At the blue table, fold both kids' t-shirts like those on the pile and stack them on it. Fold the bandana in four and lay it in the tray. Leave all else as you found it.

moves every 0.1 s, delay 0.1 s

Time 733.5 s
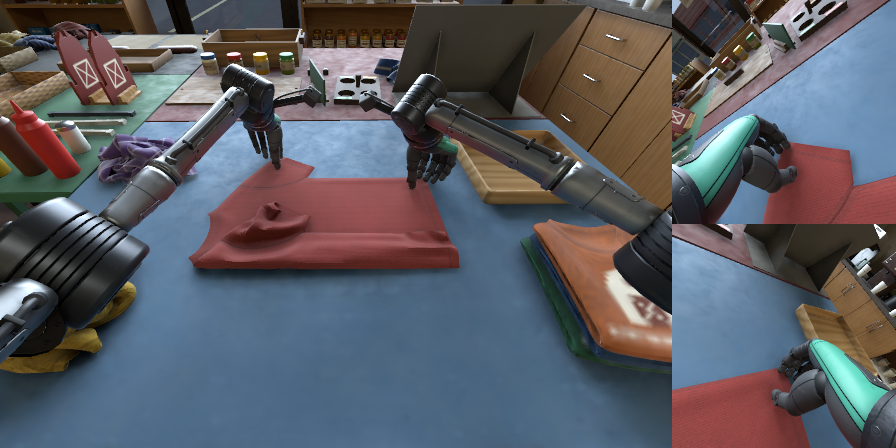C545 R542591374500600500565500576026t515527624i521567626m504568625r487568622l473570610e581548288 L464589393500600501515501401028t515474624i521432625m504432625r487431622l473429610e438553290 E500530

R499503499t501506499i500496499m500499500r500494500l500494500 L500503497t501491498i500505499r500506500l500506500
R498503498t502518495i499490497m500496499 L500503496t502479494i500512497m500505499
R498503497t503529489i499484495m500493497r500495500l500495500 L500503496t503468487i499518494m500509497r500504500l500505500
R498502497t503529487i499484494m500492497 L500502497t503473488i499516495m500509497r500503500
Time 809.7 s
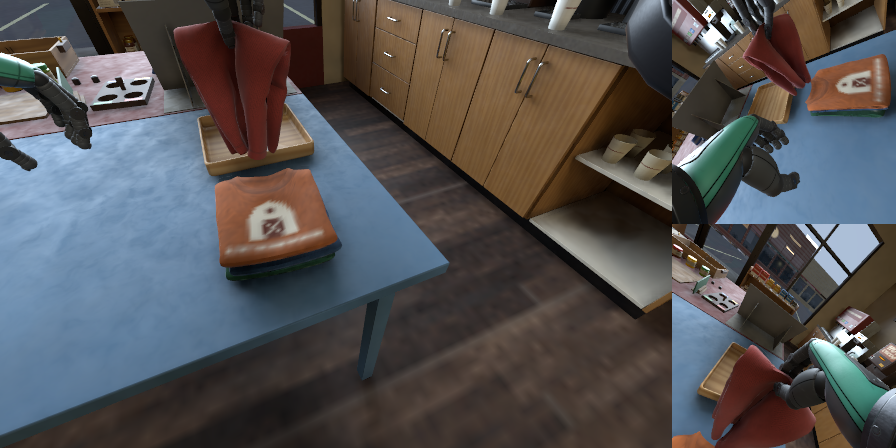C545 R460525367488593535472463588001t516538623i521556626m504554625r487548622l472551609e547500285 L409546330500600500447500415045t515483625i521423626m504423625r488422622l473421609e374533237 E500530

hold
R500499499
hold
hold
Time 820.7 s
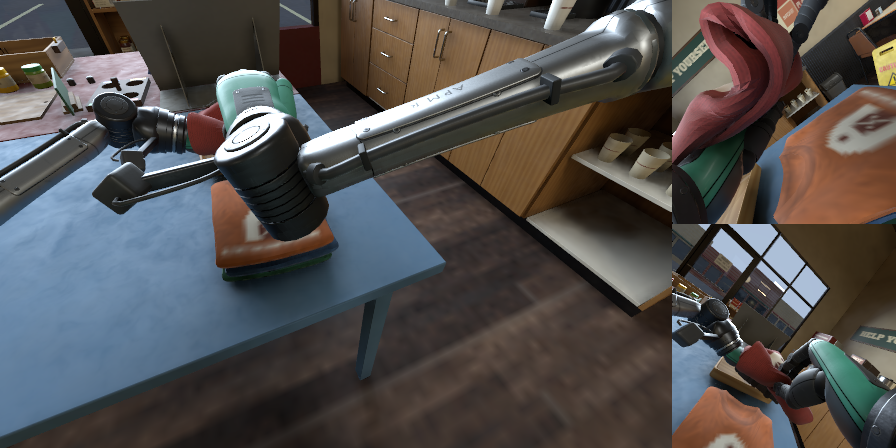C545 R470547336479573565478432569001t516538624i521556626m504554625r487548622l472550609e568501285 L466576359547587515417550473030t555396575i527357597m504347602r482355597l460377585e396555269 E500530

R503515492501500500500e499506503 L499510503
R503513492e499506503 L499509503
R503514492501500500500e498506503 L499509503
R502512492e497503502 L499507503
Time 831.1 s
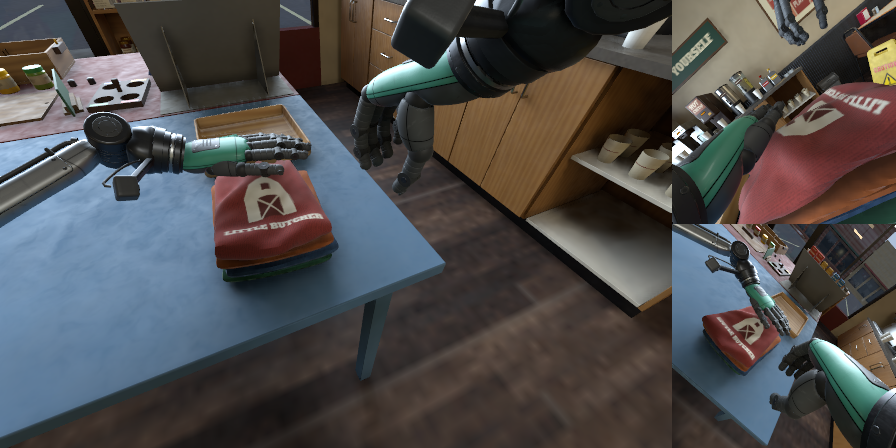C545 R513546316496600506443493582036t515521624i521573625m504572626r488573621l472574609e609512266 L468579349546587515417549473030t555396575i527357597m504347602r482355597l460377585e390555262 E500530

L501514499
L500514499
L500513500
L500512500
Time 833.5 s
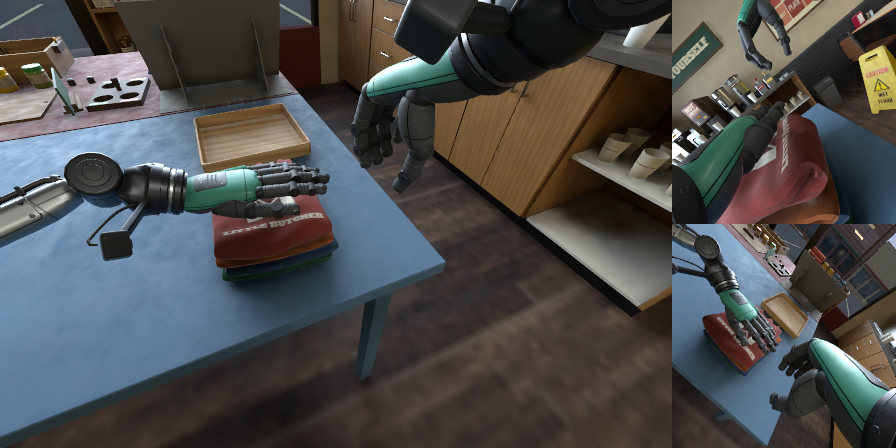C545 R513546316496600505442493581036t515521624i521573625m504572626r488573621l472574609e609512266 L476580327546587515417549473030t555397574i527357597m504347602r482355597l460377585e381552250 E500530

L500511498e500500499
L500512498
L500512499
L501513499
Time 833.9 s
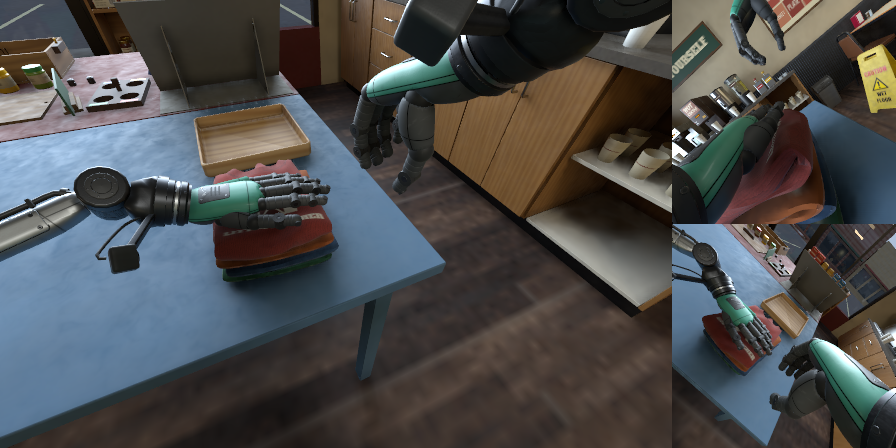C545 R513546316496600506442493581036t515521624i521573625m504572626r488573621l472574609e609512265 L476585327546587515417549473030t555397574i527357597m504347602r482355597l460377585e381553249 E500530

L501511500
L500508500
L500505500
L500503499
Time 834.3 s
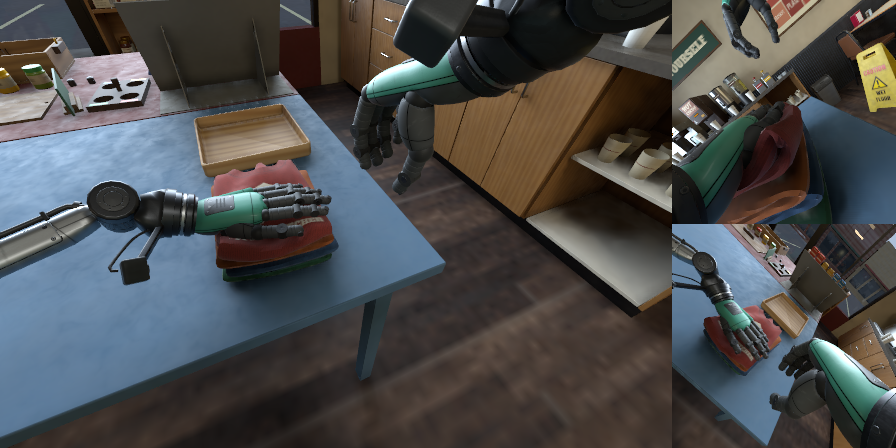C545 R513546316496600505442493581036t515521624i521573625m504572626r488573621l472574609e609512266 L476589326546587515417549473030t555396574i527357597m504347602r482355597l460377585e382555249 E500530

hold
hold
L500502500t501500500l501501500
hold
hold
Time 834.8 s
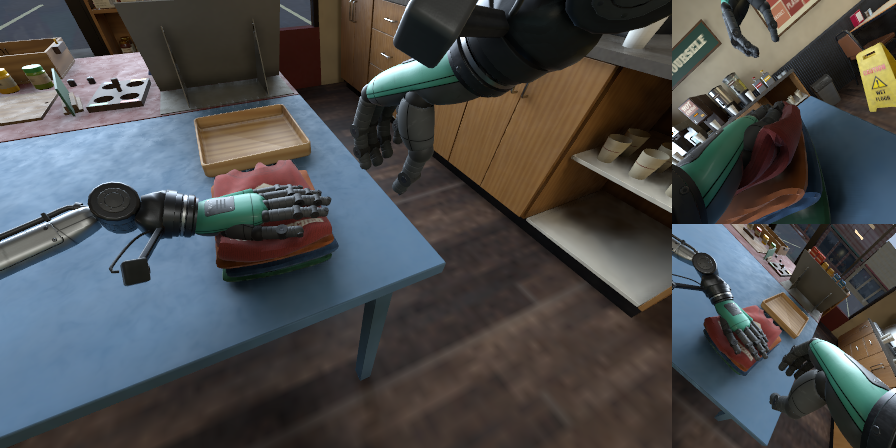C545 R513546316496600506442493581036t515521624i521573625m504572626r488573621l472574609e609512266 L476590326546587515417549473029t556396574i527357597m504347602r482355597l460378585e382555249 E500530

Ll500500501
Ll500500501
Lt500500501
hold
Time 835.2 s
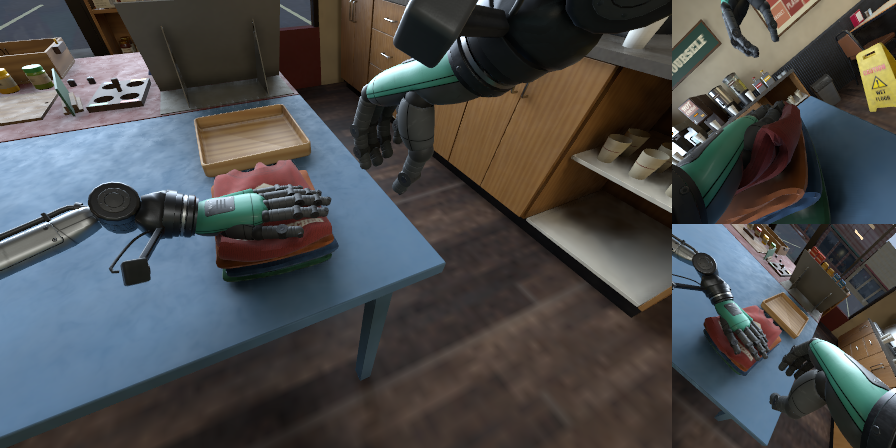C545 R513546316496600506442493581036t515521624i521573625m504572626r488573621l472574609e609512266 L476590326546587515417549473029t556396574i527357597m504347602r482355597l461377585e382555249 E500530

L499500500t499500501
L498497500
L497493500500499501500l499500500
L495487500
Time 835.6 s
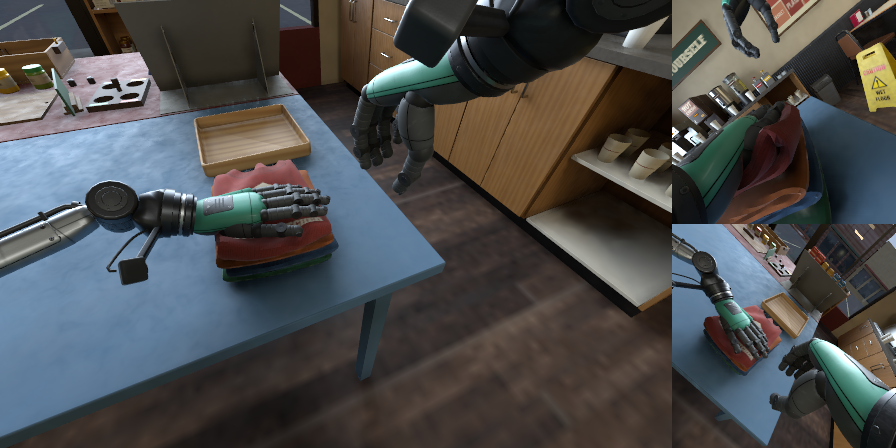C545 R513546316496600505442493581036t515521624i521573625m504572626r488573621l472574609e609512266 L476589326546588515417548473029t556396575i527357597m504347602r482355597l461378586e382554249 E500530

L493481500499499502500
L491478499499498502500
L490476499500498502500
L489476499499498502500
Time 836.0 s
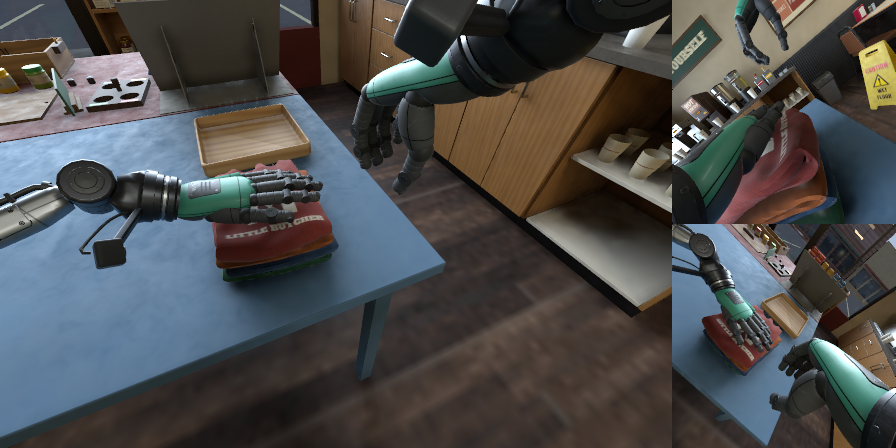C545 R513546316496600506442493581036t515521624i521573625m504572626r488573621l472574609e609512265 L472581326543589515416546470029t555396575i527357597m504347602r482355597l460377585e380551248 E500530

L488477500499497502500
L488481500499497503500
L485484499499497503500
L482485498499496503500
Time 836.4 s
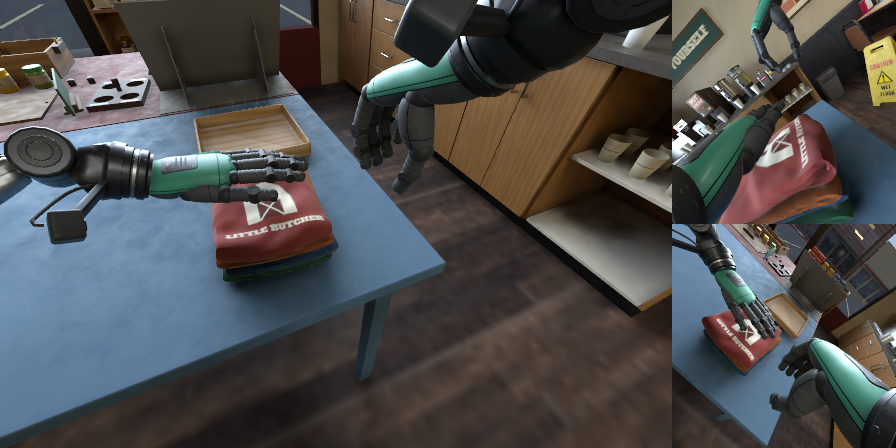C545 R513546316496600505442493581036t515521624i521573625m504572626r488573621l472574609e609512266 L467572326539591516416542466029t555396575i527357597m504347602r482355597l460377585e378546245 E500530

L477486498498493504500
L471487497497491505500
L467488497497490505500
L465488496497490505500
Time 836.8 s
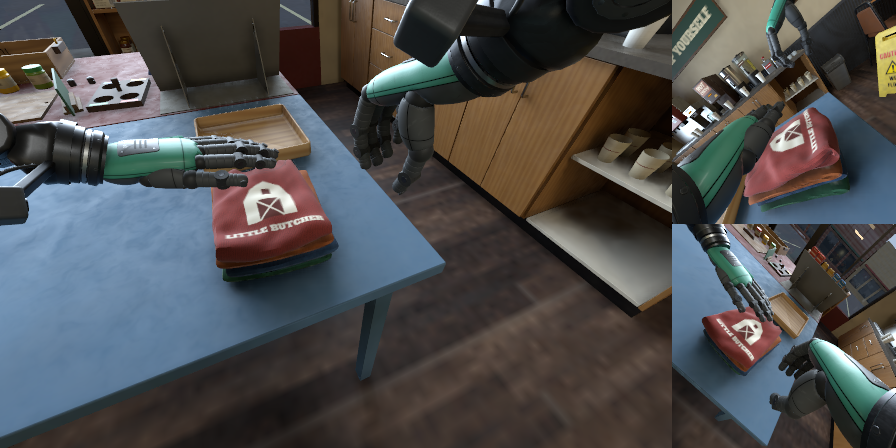C545 R513546316496600505442493581036t515521624i521573625m504572626r488573621l472574609e609512265 L456566325532593517418536456029t555396575i527357597m504347602r482355597l460377585e375541239 E500530

L465490496497490505500
L467491497497490505500
L472492497497491504500
L478494497498493504500
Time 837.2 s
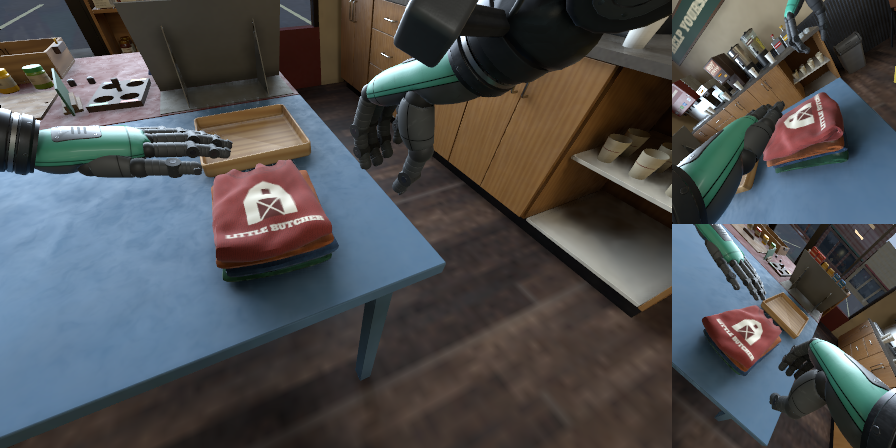C545 R513546316496600505442493581036t515521624i521573625m504572626r488573621l472574609e609512266 L441562323523596517424529442029t555396575i527357597m504347602r482355597l460377585e373534230 E500530

L486497498499496503500
L494499499499498501500
hold
hold
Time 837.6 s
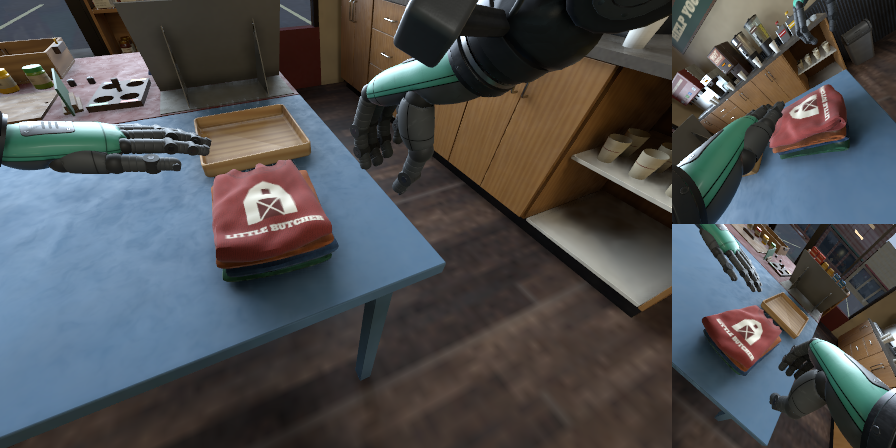C545 R513546316496600505442493582036t515521624i521573625m504572626r488573621l472574609e609512266 L436561323520597517426526438029t555396575i527357597m504347602r482355597l460377585e372532226 E500530

L500499500
B499503502
B497508505
B495514508
B494520511
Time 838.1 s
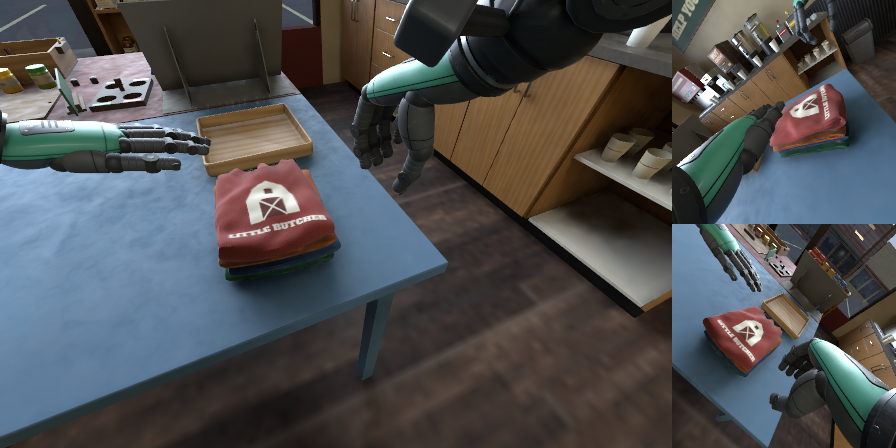C545 R513546316496600505442493582036t515521624i521573625m504572626r488573621l472574609e608512265 L436561322520597516426526438029t555396575i527357597m504347602r482355597l460377585e371532226 E500530

B492526514
B490532517
B488536520
B486540522
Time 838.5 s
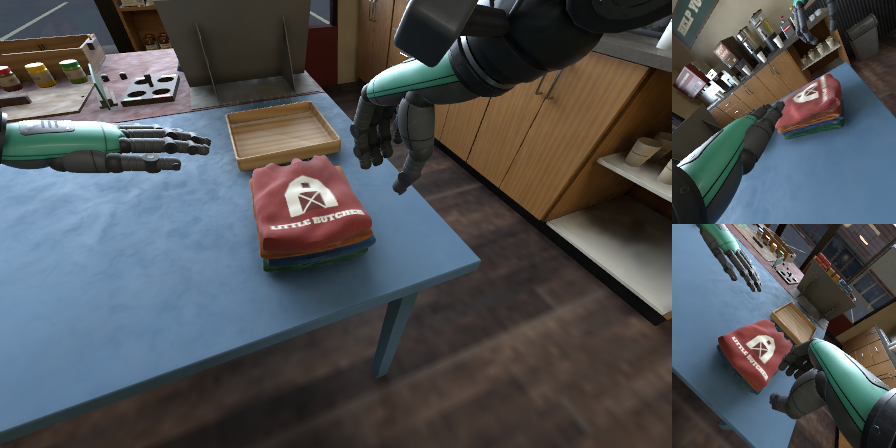C545 R513546316496600505442493582036t515521624i521573625m504572626r488573621l472574609e609512265 L436561322520597516426526438029t555396575i527357597m504347602r482355597l460377585e372532226 E500530

B485544525
B484548527
B482551528
B481553529
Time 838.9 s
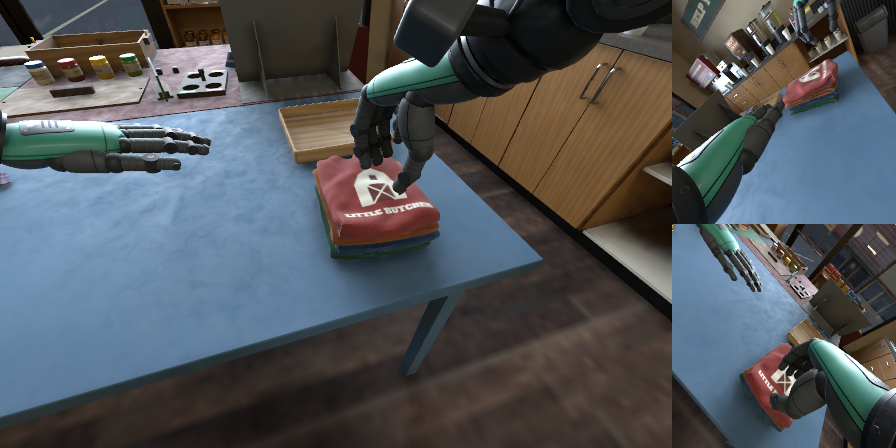C545 R513546316496600505442493582036t515521624i521573625m504572626r488573621l472574609e606512265 L436561323520597516426526438029t555396575i527357597m504347602r482355597l460377585e369532224 E500530

B481554530
B481554531
B481554531
B482554531
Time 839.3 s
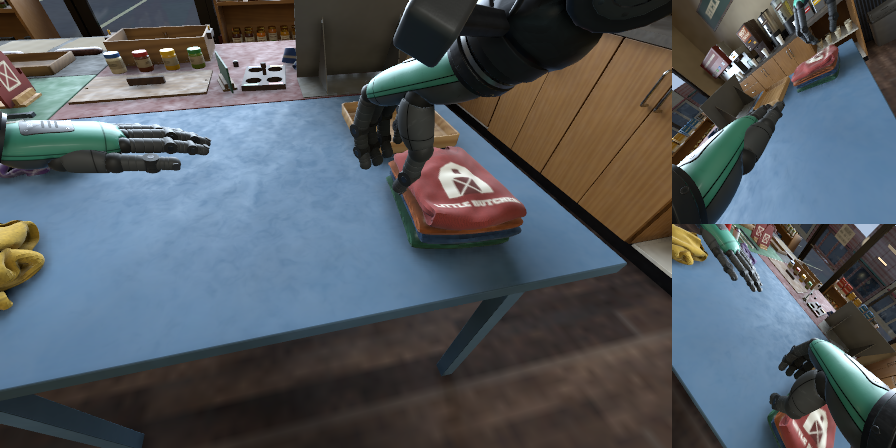C545 R513546316496600505442493581036t515521624i521573625m504572626r488573621l472574609e609512266 L436561323520597517426526438029t555396575i527357597m504347602r482355597l460377585e372532226 E500530

B482553530
L500500500 B483551528
B483549527
B485545525
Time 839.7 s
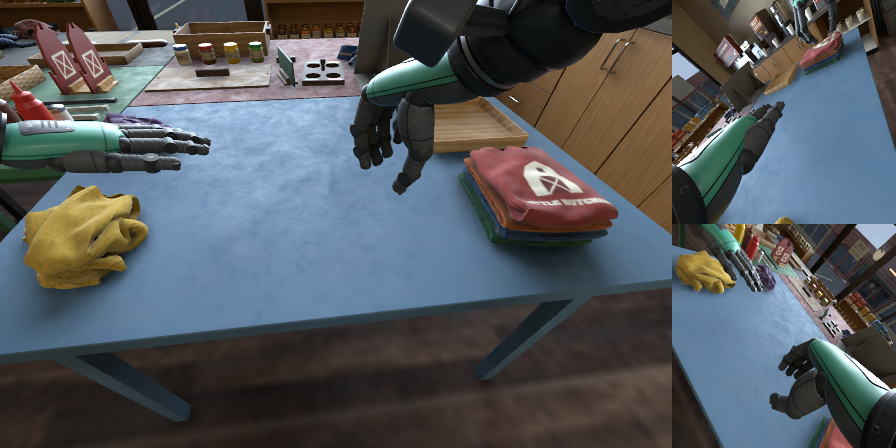C545 R513546316496600505442493581036t515521624i521573625m504572626r488573621l472574609e610512266 L436561323520597517426526438029t555396575i527357597m504347602r482355597l460377585e372532226 E500530

B486541523
B488537521
B489532518
B491527515
